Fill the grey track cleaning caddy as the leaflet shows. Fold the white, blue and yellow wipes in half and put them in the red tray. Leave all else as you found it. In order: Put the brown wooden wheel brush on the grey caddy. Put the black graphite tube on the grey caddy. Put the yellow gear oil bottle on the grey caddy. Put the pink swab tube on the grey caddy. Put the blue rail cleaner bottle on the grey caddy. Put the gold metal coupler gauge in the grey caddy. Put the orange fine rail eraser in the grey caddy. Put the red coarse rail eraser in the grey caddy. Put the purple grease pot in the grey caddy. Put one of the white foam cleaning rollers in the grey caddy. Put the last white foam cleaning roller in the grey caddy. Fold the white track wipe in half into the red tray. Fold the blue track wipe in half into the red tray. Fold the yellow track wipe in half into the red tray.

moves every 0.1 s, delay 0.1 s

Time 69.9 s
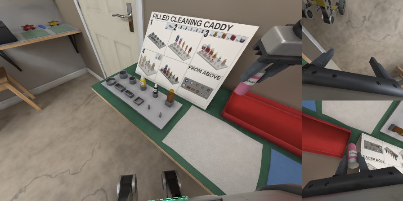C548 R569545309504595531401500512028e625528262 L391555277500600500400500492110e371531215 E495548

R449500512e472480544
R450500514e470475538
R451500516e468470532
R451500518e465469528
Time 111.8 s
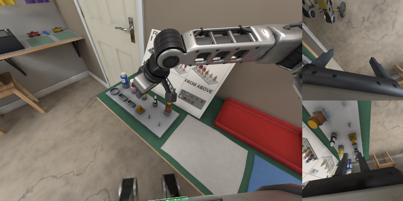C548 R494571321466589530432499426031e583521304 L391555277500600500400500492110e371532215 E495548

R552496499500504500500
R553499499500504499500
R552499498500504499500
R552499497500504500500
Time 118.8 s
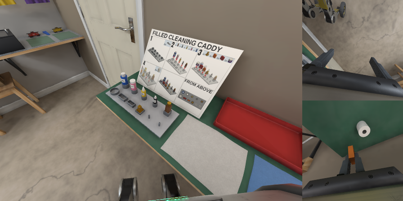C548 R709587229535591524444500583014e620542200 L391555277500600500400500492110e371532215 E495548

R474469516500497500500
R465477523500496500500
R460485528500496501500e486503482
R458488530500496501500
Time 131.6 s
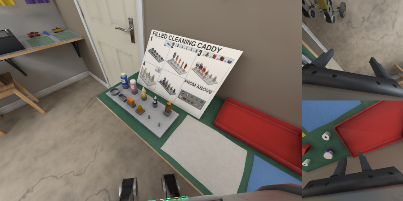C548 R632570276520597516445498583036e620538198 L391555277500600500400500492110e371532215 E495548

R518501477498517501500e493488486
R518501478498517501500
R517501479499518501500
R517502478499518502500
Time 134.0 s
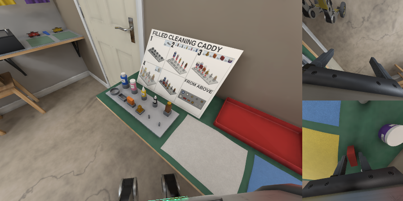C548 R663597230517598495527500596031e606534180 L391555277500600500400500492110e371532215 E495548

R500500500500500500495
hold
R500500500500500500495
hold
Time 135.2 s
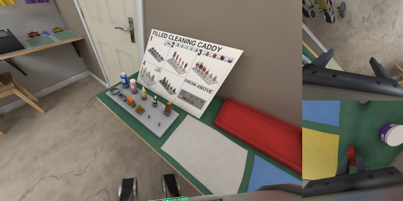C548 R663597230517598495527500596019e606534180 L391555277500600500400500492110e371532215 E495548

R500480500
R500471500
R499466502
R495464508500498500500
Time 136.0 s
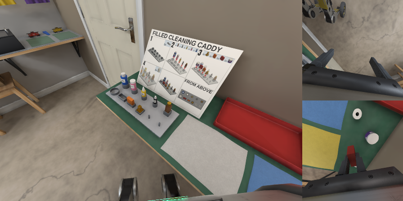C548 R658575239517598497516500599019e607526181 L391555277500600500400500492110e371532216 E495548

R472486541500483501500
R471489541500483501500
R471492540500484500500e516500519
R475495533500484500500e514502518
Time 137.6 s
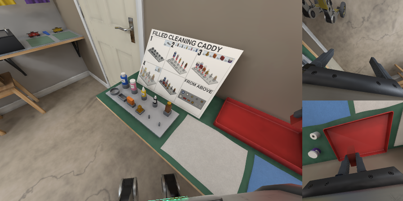C548 R615567291511599513422500562019e627525214 L391555277500600500400500492110e371532215 E495548

R468499521500482500500
R467500519500482500500
R465500518500482500500
R463500516500482501500
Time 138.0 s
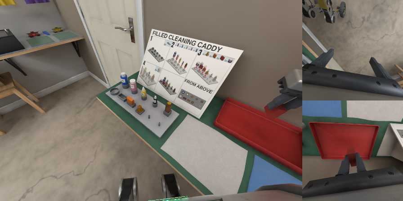C548 R601567300507598516408500539019e630526227 L391555277500600500400500492110e371532215 E495548

R462500515500483501500
R461500513500482500500
R460500511500482500500
R458500510500482500500
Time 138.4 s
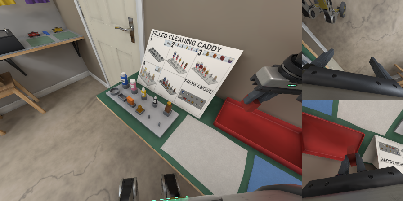C548 R585567307503599517401500513019e630528242 L391555277500600500400500492110e371532215 E495548

R456499509500482500500
R454499509500482500500
R453500509500482501500e485501544
R453500509500483501500e480499544
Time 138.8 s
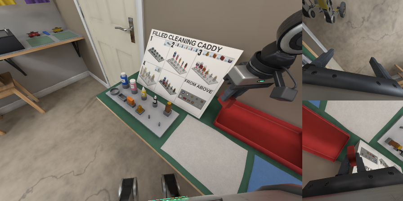C548 R565567311498599517401500486019e626530260 L391555277500600500400500492110e371532215 E495548

R453500510501483500500
R452500511501482500500
R452500511500482501500
R452500512500485501500
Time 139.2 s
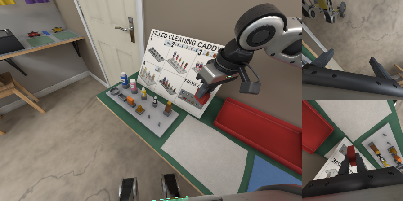C548 R545567315494598516408500461019e616530279 L391555277500600500400500492110e371532215 E495548

R452501513500487500500
R451501514500490500500
R450501515500492500500e456497531
R449500516501493501500e457496526
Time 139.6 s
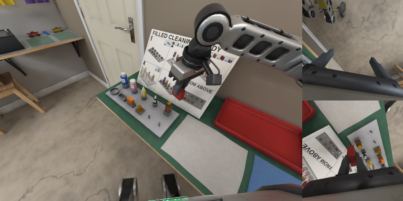C548 R524568321491599514416500445019e599531295 L391555277500600500400500492110e371532215 E495548

R450500517501494501500e456497522
R451501517500494501500e454498519
R450502518500494500500
R450501518501494500500
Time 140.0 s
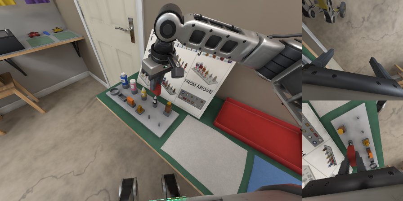C548 R500568329489599513423500436019e574529307 L391555277500600500400500492110e371532215 E495548

R450500518501494501500
R451501518500494501500
R451501519500493500500
R451502519501493500500
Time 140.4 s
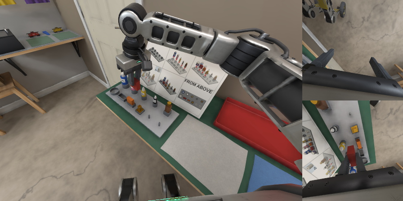C548 R481569336488599511428499430019e558529309 L391554277500600500400500492110e371532216 E495548

R454506517501493501500
R467518512
R482531508e481510496
R493535505
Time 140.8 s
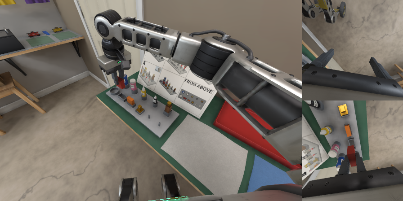C548 R463576342487599511434500425019e536530307 L391555277500600500400500492110e371532216 E495548

R499531502
R500524500
R501517500
R501509500
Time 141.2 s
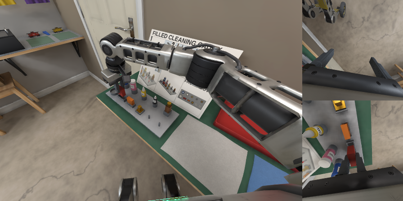C548 R463587342487598511434500425019e536535307 L391555277500600500400500492110e371532215 E495548

hold
hold
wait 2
R500501500499499500500
R500502501499499501500
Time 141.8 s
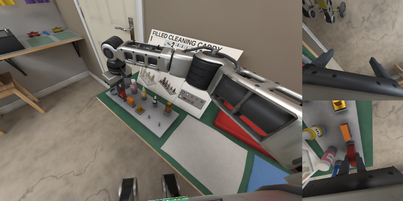C548 R463588342487599511434499425019e536537307 L391555277500600500400500492110e371532215 E495548

R500503500
R500503500
R500503500
hold
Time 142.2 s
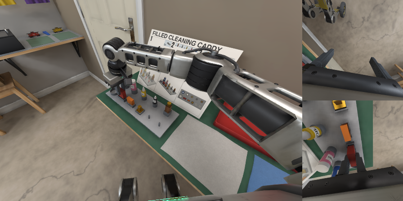C548 R463590342486598510434498425019e536538306 L391555277500600500400500492110e371532215 E495548

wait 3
R500501500
R500504500
R500506500
R500507499
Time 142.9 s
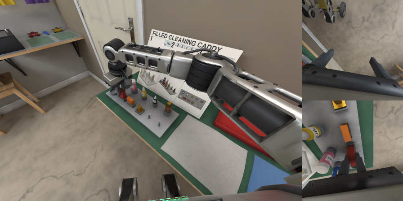C548 R463591342486598510434498425019e536538306 L391555277500600500400500492110e371532215 E495548

R500506499
R500506500
R500506501
R500504500
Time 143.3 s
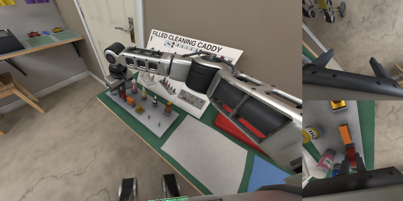C548 R463593342486598510434498425019e536540306 L391555277500600500400500492110e371532215 E495548

hold
hold
R500501500500500500513
hold
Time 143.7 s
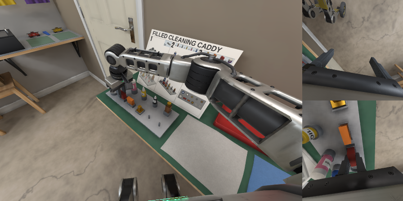C548 R463594342486598511434499424019e536540306 L391555277500600500400500492110e371532215 E495548

R500501500
hold
hold
hold
R500490500
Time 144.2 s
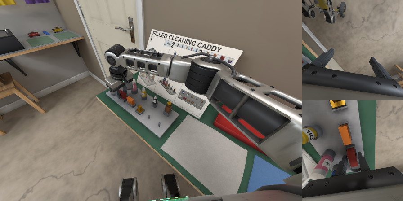C548 R463594342486598511434499424032e536540306 L391555277500600500400500492110e371532215 E495548

R500480500
R500471500
R501466500
R504460499
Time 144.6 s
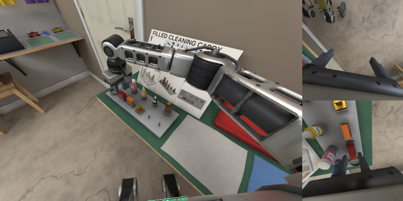C548 R463585342486598511434499424032e537537307 L391555277500600500400500492110e371532215 E495548

R510458496500500500530e510477504
R525470491500502500500e529485506
R541486486500504500500e546496507
R549496484500505500500e554503505
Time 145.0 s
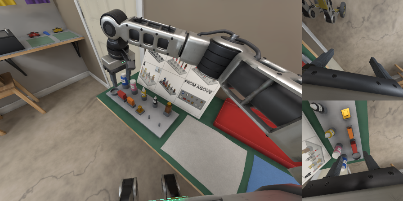C548 R471571340486598511433499426062e543529308 L391555277500600500400500492110e371532215 E495548

R550498483500505500500e554503501
R550500482500505500500
R551500482500505500500
R551500482500505500500
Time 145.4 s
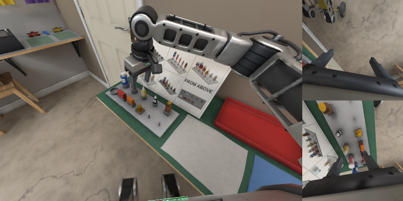C548 R495569331486598514427499432062e571530308 L391554277500600500400500492110e371532216 E495548

R551501482500505500500
R550501483500505500500
R550500484500505500500
R551500484500505500500e547500473
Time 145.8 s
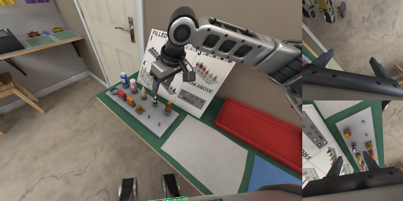C548 R513569325487598516423500436062e587532303 L391554277500600500400500492110e371532216 E495548

R551500485500505500500e545498469
R551500486500507500500e543499465
R550500487501510500500e539498462
R549500489502514500500
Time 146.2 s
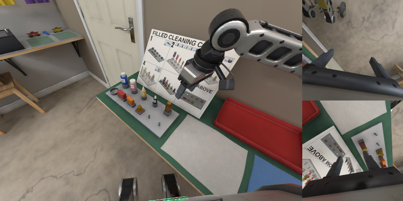C548 R535569318488598518417500444062e607532289 L391555277500600500400500492110e371532215 E495548

R548500490502516500500
R548500491502517500500
R548500492502518500500
R548500493502518500500
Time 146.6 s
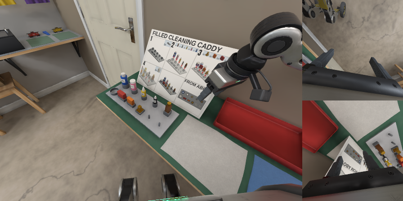C548 R559569314493597524405501469062e624531265 L391555277500600500400500492110e371532215 E495548

R548500493502518500500
R548500493502518500500
R548500493502518499500
R546500493502517500500
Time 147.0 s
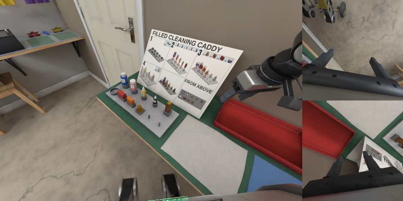C548 R577569311499596528400501492062e629529249 L391555277500600500400500492110e371532215 E495548

R545500492503517500500
R544501489503518500500e500497460
R543502487502518500500
R542502486502518500500
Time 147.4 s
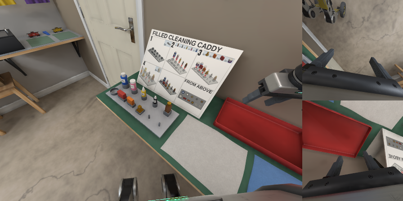C548 R598569306507595531402500521062e630526227 L391555277500600500400500492110e371532215 E495548

R542503483502518500500
R544504479502518499500
R545505476502517498500
R545506472502517498500e487499462
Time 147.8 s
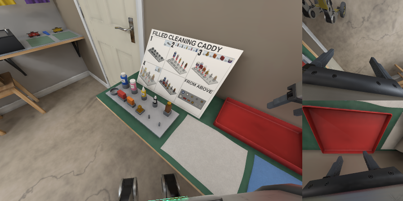C548 R615571299515594531410500544062e627524215 L391555277500600500400500492110e371532215 E495548

R544506470502518498500
R542507468502518498500
R540508465501518498500
R539508464501518498500
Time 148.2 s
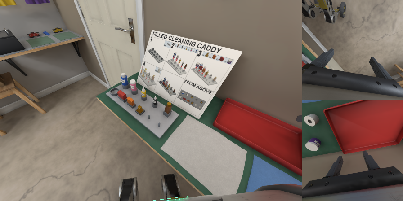C548 R633575286525592528424501565062e621524199 L391556277500600500400500492110e371532215 E495548

R539508464502517498500e483502476
R539509464502517498500e484504478
R537508465501518498500e487503483
R533507469501518498500
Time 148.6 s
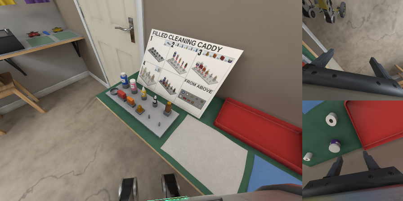C548 R652578268536591522447500585062e613523187 L391555277500600500400500492110e371532216 E495548

R527509474502516498500
R520519481501510499500
R513530488
R507533494e501511500
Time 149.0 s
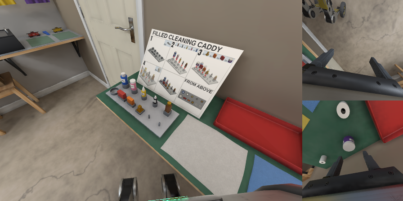C548 R661584260540590517461500592062e611524185 L391555277500600500400500492110e371532216 E495548

R502530498
R500524500
R499517501
R499509501
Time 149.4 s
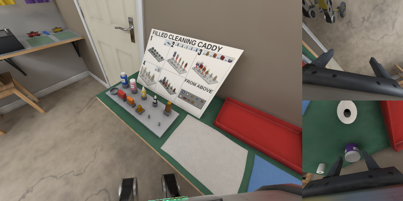C548 R662596259540590517461500592062e611528185 L391554277500600500400500492110e371532216 E495548

R500503500
hold
hold
R500500500500500500495
hold
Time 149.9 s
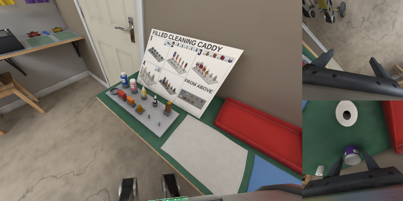C548 R662597259540590517461500592062e612528186 L391554277500600500400500492110e371532216 E495548

hold
R500500500500500500495
hold
R500500500500500500495
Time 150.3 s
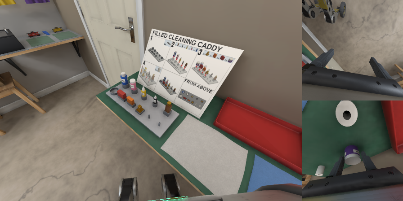C548 R662597259540590517461500592052e612528186 L391554277500600500400500492110e371532216 E495548

hold
R500500500500500500495
hold
R500500500500500500495
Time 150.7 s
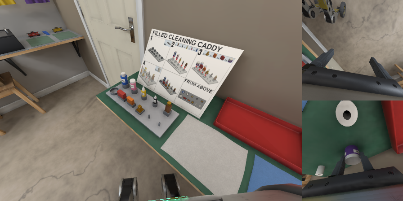C548 R662597259540590517461500592043e612528186 L391554277500600500400500492110e371532216 E495548

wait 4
R499490501
R498479502
R496470502
R495467504e497492497
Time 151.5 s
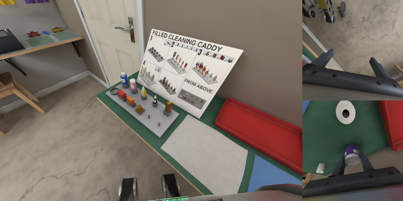C548 R661593259540590517461500592043e611527185 L391554277500600500400500492110e371532216 E495548

R489466511500498500500e500495500 Le499498498
R483469518500496500500
R477479524500490500500
R472489529500485500500
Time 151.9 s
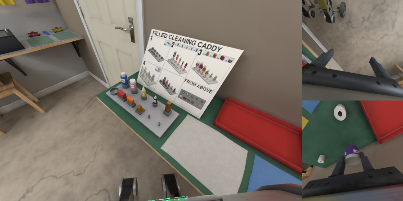C548 R656578265539590519457500590043e612523186 L391555277500600500400500492110e371531215 E495548

R467492534500482500500
R463492537500481500500
R462491538500482500500e515502520
R461491538501482500500e516506524
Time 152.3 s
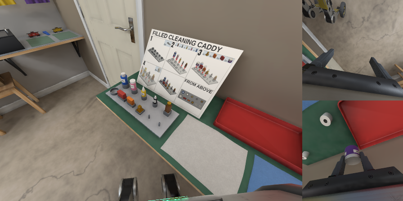C548 R641574280533590528434501575043e617523194 L391555277500600500400500492110e371531215 E495548

R460492537501482500500
R458492536500482500500
R456493533500482501500
R454494530500482501500
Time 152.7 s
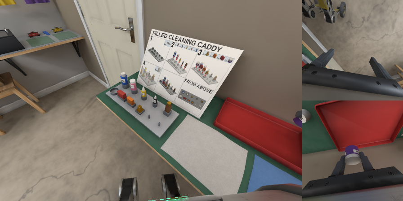C548 R626571294526590536419500558043e623524203 L391555277500600500400500492110e371531215 E495548

R453495526500482500500
R452495523500482500500
R452496520500482500500
R452497517500482500500
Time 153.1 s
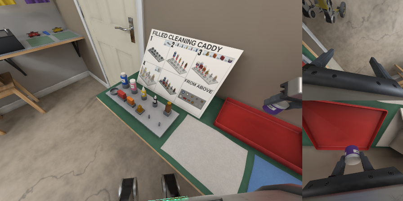C548 R606568305515590541406500534043e628524218 L391555277500600500400500492110e371531215 E495548

R450498513500482501500
R448499510500482501500
R447500509501482500500
R446500508501482500500
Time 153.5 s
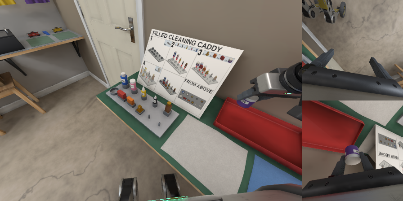C548 R584568311503590543400500508043e630526234 L391555277500600500400500492110e371531215 E495548

R446500507500482500500
R446499507500482500500e489506552
R447500507500482500500e484503551 Le499497498
R448500508500482501500e479503550
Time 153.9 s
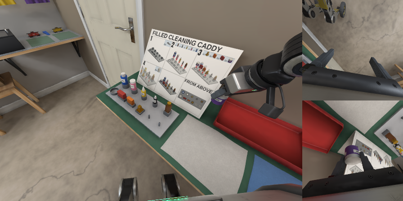C548 R561568315492590543402501481043e627530256 L391555277500600500400500492110e371531215 E495548

R448500509500484501500e474505550
R447499509500486500500e471504550
R447499510500489500500
R447500511500493501500
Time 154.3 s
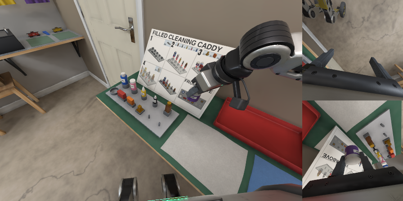C548 R538567318482590540409500458043e617531278 L391554277500600500400500492110e371531215 E495548

R448500511500495501500
R448500512501495500500
R448499513501495500500
R448499513500495500500e455496526
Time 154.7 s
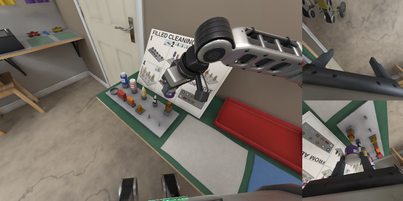C548 R516567323478590538413500450043e598532296 L391554277500600500400500492110e371531215 E495548

R448500514500494501500
R448500515501494501500
R449501517500494500500
R450500518500494500500
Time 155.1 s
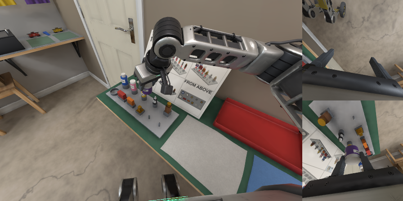C548 R490568330475590536418500442043e572532308 L391555277500600500400500492110e371531215 E495548

R451501520500496501500
R452502523501498501500
R454503527
R456503530
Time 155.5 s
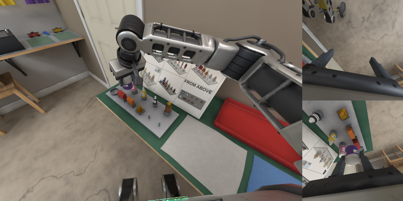C548 R469569339473590534421500438043e552532309 L391555277500600500400500492110e371531215 E495548

R458505532
R461508532
R471519525
R483530516
